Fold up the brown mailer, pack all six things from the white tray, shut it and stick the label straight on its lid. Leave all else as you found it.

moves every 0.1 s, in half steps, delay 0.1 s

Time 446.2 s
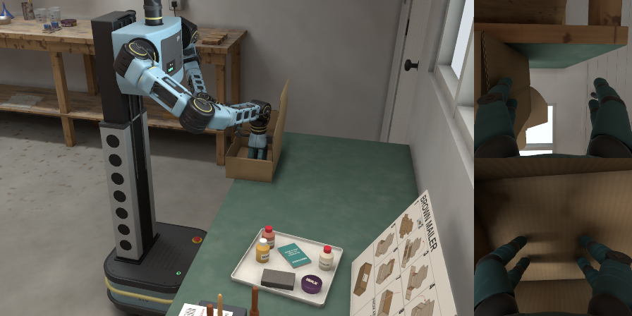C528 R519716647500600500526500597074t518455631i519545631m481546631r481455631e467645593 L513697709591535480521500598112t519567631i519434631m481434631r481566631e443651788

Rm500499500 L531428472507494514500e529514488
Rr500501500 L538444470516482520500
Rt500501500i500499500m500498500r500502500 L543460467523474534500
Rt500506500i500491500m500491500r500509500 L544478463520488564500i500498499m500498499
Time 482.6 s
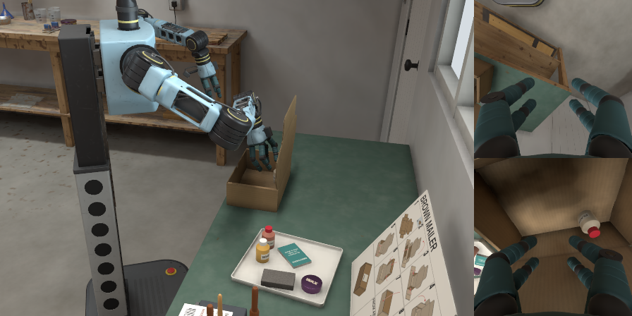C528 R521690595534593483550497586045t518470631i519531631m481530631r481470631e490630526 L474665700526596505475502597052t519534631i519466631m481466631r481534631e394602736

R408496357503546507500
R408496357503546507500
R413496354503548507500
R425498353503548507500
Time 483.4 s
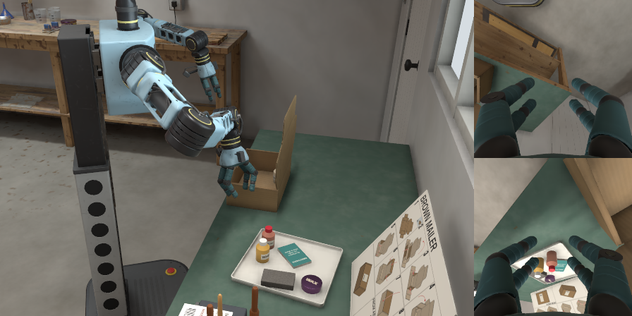C528 R503691550517595475586498551045t518470631i519531631m481530631r481470631e467613495 L474665700526596505475502597052t519534631i519466631m481466631r481534631e395602736

R593524364503546503500
R592524371503544503500
R567516407502532500500
R537508447
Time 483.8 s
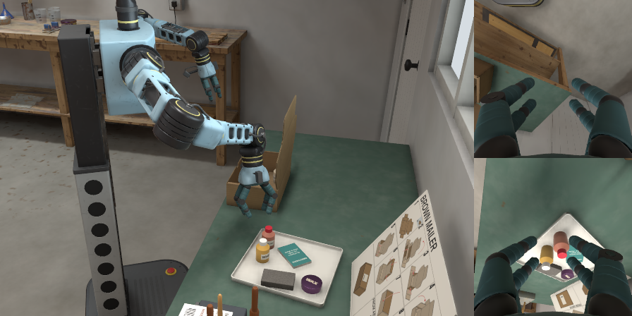C528 R516695529508596473596500529045t518470631i519531631m481530631r481470631e465610493 L474665700526596505475502597052t519534631i519466631m481466631r481534631e395602736

hold
hold
hold
hold
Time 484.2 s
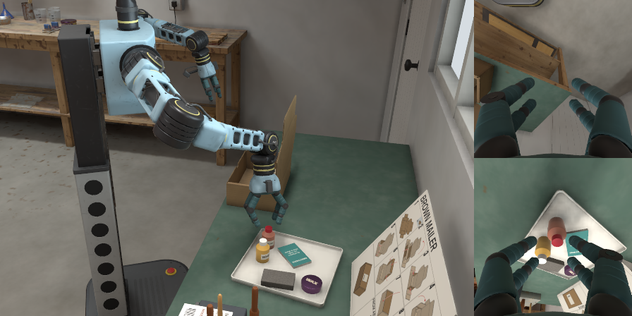C528 R520696524507596473597500524045t518470631i519531631m481530631r481470631e465610493 L474665700526596505475502597052t519534631i519466631m481466631r481534631e395602736

hold
hold
hold
R498500501
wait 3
R504524501
R508546502
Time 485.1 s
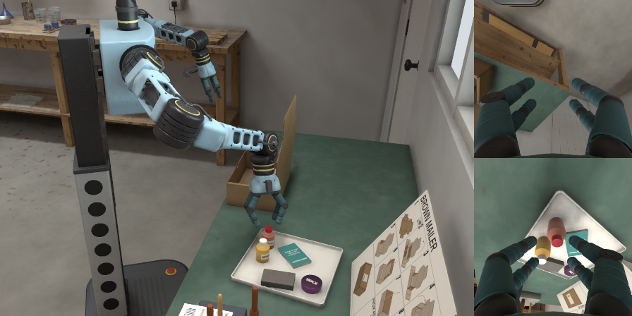C528 R520696525507596473597500524045t518470631i519531631m481530631r481470631e465610493 L474665700526596505475502597052t519534631i519466631m481466631r481534631e395602736

R508558502
R506556501
R502550500
R498544500
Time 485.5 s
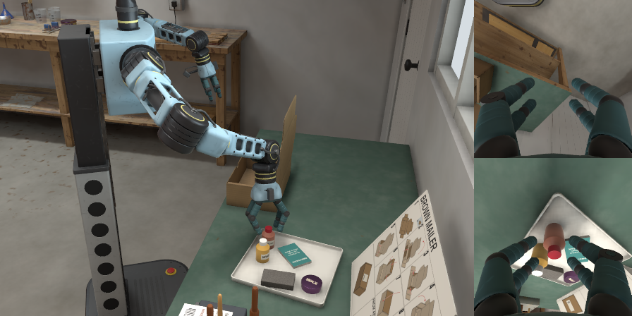C528 R521705525506596473597500524045t518470631i519531631m481530631r481470631e468615496 L475665700526596505475502597052t519534631i519466631m481466631r481534631e395602736

R498532501
R498516500e509504506
hold
hold
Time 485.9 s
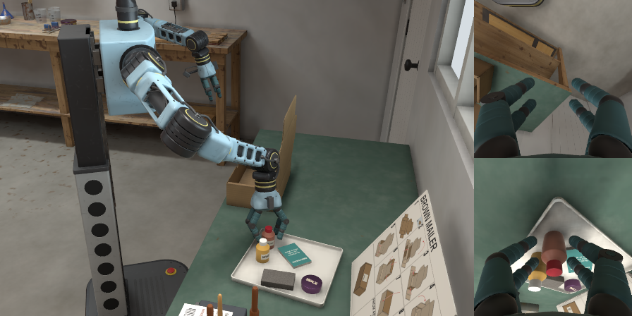C528 R521710525507596473597500524045t518470631i519531631m481530631r481470631e469616497 L474665700526596505475502597052t519534631i519466631m481466631r481534631e395602736

hold
Rt500505500i500495500m500494500r500505500
hold
Rt500505500i500495500r500505500
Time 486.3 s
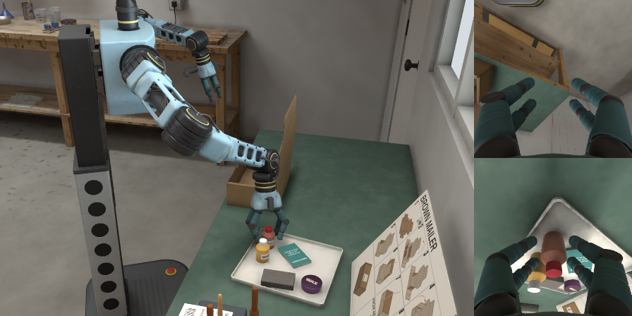C528 R521710525507596473597500524041t518472631i519529631m481528631r481471631e469616497 L474665700526596505475502597052t519534631i519466631m481466631r481534631e395602736

Rt500506500i500495500m500494500r500505500
Rt500506500i500495500m500494500r500505500
Rt500506500i500495500m500494500r500505500
Rt500506500i500495500m500494500r500505500
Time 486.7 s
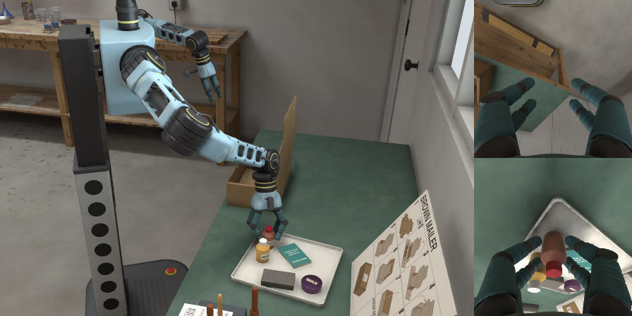C528 R521710525507596473597500524028t518479631i519523631m481522631r481477631e469616497 L474665700526596505475502597052t519534631i519466631m481466631r481534631e395602736

Rt500506500i500495500m500494500r500505500
Rt500506500i500495500m500499500r500505500
Rt500500499i500495500r500499500
Ri500495500r500499500
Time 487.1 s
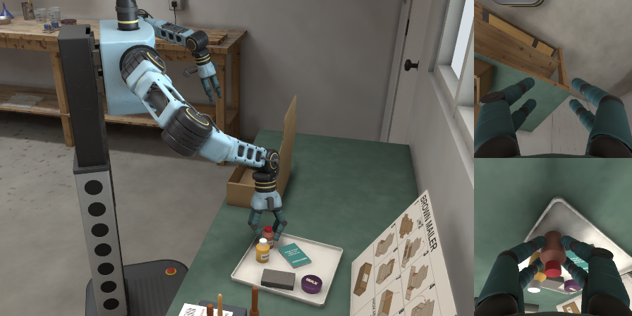C528 R521710525507596473597500524018t518484632i519518631m481520632r481481631e469616497 L474665700526596505475502597052t519534631i519466631m481466631r481534631e395602736

Rt500505498i500495498m500491497r500505498
Rt500510497i500492496m500486495r500513496
Rt500511497i500491496m500486495r500515495
Rr500513496
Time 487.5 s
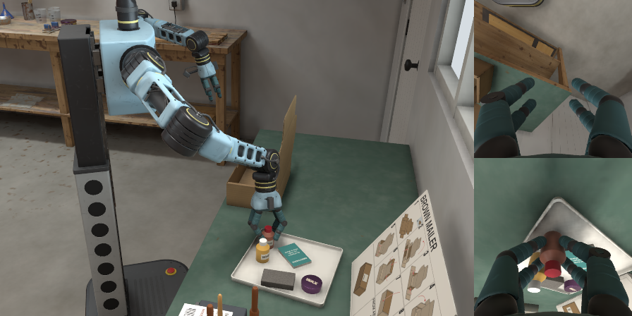C528 R521710525507596473597500524015t519485631i519516631m481518631r481482631e469616497 L474665700526596505475502597052t519534631i519466631m481466631r481534631e395602736

Ri500490496m500486495
Ri500489496
hold
Rm500485495r500512496
Ri500488496
Rt500509497r500513495
R498494500i500488495m500484494
R498466500i500487495r500514495
R497430503
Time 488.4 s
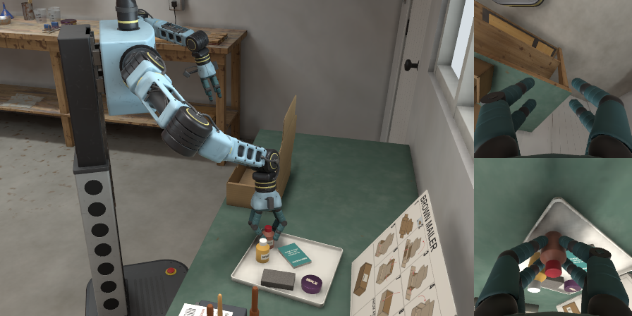C528 R521709525507596473597500524013t519486630i519516631m481517631r481483631e469616496 L474665700526596505475502597052t519534631i519466631m481466631r481534631e395602736

R490394518500494500500t499509497m500484494
R478376542500486500500t499510496i500485494m500482493r500516494
R459396579500470500500
R441428613500458502500
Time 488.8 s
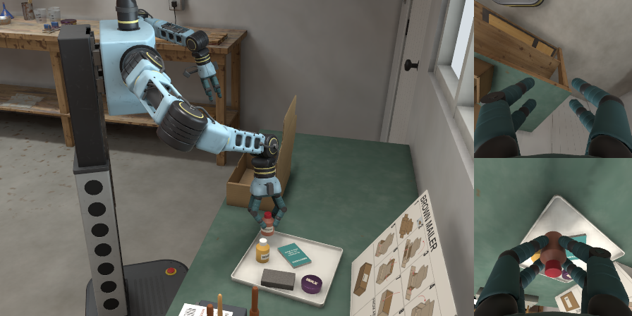C528 R519694528508596474596499528012t519487630i519515630m481517631r481483631e465609493 L474665700526596505475502597052t519534631i519466631m481466631r481534631e395602736

R428456639500450502500
R426470651500446502500
R445478658500442500500e563554554
R473484660500438500500e579560574
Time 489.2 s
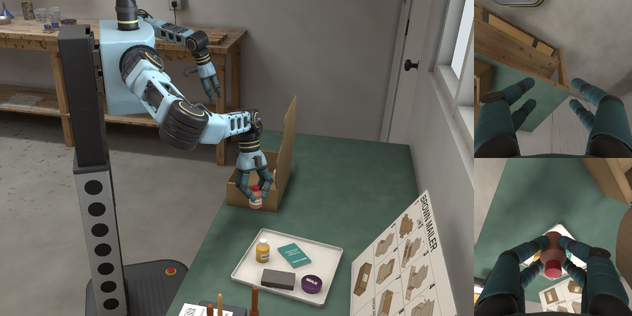C528 R509686550515596476585500552012t519487630i519515630m481517631r481483631e471614497 L474665700526596505475502597052t519534631i519466631m481466631r481534631e395602736

R517492658502438500500e587558592
R553498652502440500500e588552607
R581502646502442500500
R592504643500442500500
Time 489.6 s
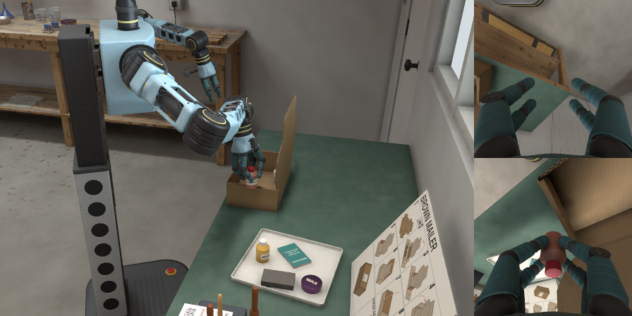C528 R512685574521596482563501577012t519487630i519515630m481517631r481483631e485623513 L474665700526596505475502597052t519534631i519466631m481466631r481534631e395602736

R596510642500440500500
R592522632502440499500
R572550603502454499500
R548578567
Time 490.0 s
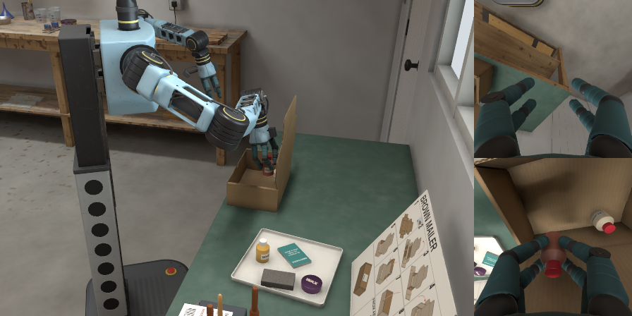C528 R527688596524596489536502593012t519487630i519515630m481517631r481483631e494627531 L474665700526596505475502597052t519534631i519466631m481466631r481534631e394602736

R525598535
R509602512503494497500
R502590500e490528518
R499570496
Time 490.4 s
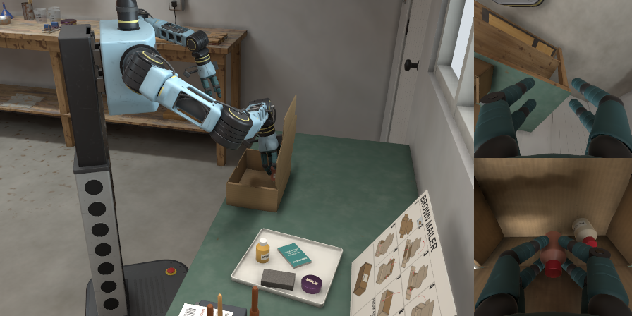C528 R532702603526596491528501596012t519487630i519515630m481517631r481483631e493633538 L474665700526596505475502597052t519534631i519466631m481466631r481534631e394602736

R499544496
Ri500486494r500515494
Rt499504498i500492496m500488495r500510496
Rt499495500i500502499m500499498r500500499
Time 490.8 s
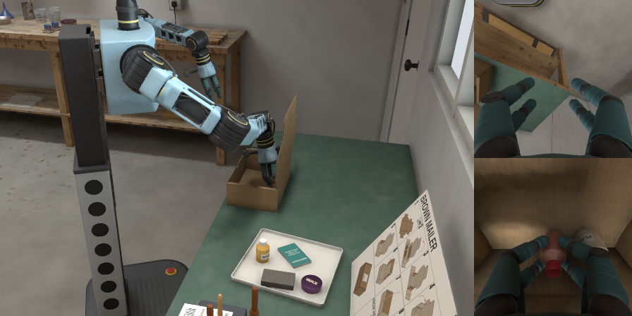C528 R532710603526596492527500596012t519487630i519515630m481517631r481483631e492634539 L474665700526596505475502597052t519534631i519466631m481466631r481534631e394602736

Rt499489501i500509501m500507500r500493501
Rt499488501i500510501m500508500r500492500
Rt500490501i500510502m500509501r500492501
Rt500496500i500505500m500505500r500496500
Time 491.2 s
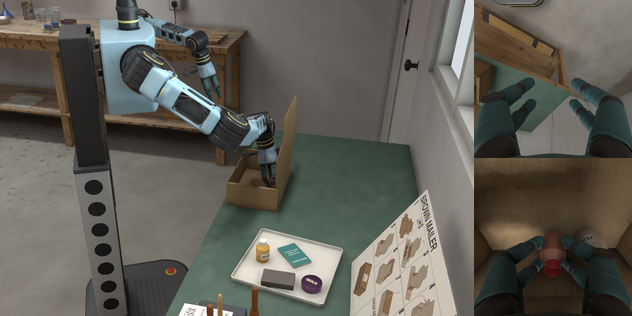C528 R532710603527596492527500596030t518476631i519522631m481523631r481477631e492634538 L474665700526596505475502597052t519534631i519466631m481466631r481534631e394602736

Ri500502500m500502500
Rt500501500
Rm500499500
Rt500501500
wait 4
R499500496
hold
hold
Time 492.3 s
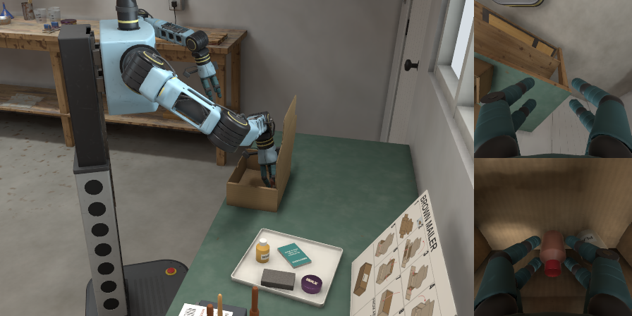C528 R532710603527596492528500596035t519475631i519526631m481525631r481475631e492634538 L474665700526596505475502597052t519534631i519466631m481466631r481534631e394602736

R499498498
hold
hold
R500462500
R497426495t500495500i500505500m500505500r500495500
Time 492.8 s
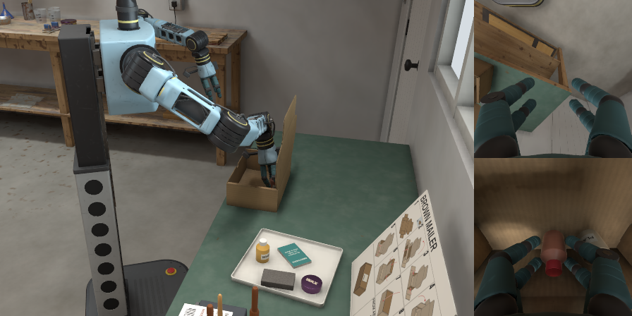C528 R532709603527596492528500596035t519475631i519526631m481525631r481474631e492634538 L474665700526596505475502597052t519534631i519466631m481466631r481534631e394602736

R487394478500502500500
R472390452500504500500m500505500
R452414415500508500500t500498500
R435448384500510502500
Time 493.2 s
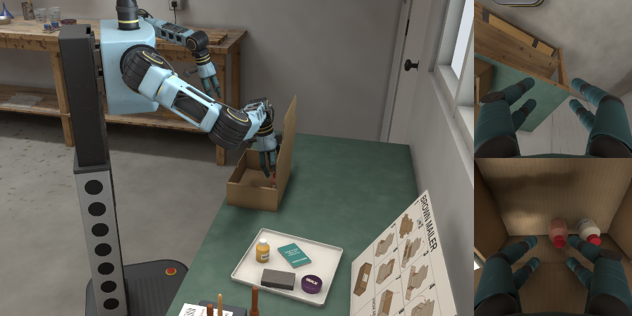C528 R529693597527596493529499596044t519470631i519530631m481530631r481470631e492628529 L474665701526596505475502597052t519534631i519466631m481466631r481534631e394602736

R423474365500512502500
R417488355498514501500
R422494350498514501500
R431498346498514501500
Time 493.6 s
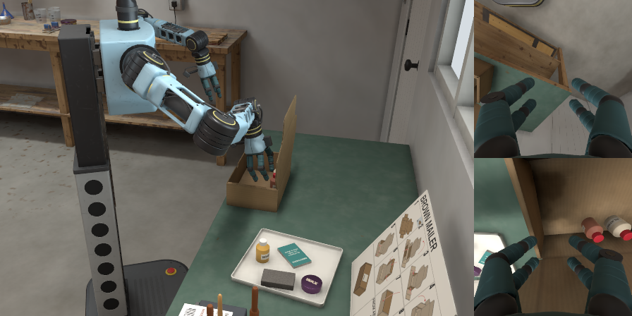C528 R517690576527596491535499594044t519470631i519530631m481530631r481470631e481622509 L474665700526596505475502597052t519534631i519466631m481466631r481534631e394602736

R453504341500514502500
R474510338500514502500
R492514334500514502500
R502518332498514501500
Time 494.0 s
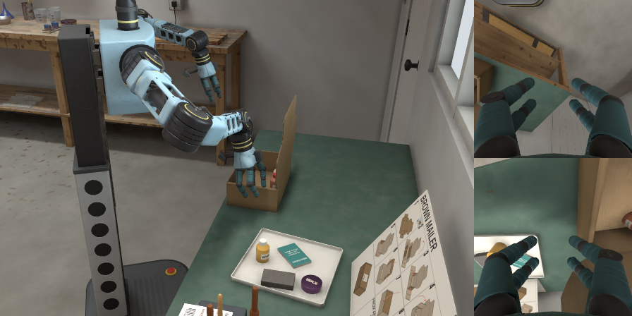C528 R512691551525596489542499591044t519470631i519530631m481530631r481470631e465610493 L474665700526596505475502597052t519534631i519466631m481466631r481534631e394602736

R508518333498512501500
R510518334498512500500
R510518334500512500500
R509516340500512500500e448458486
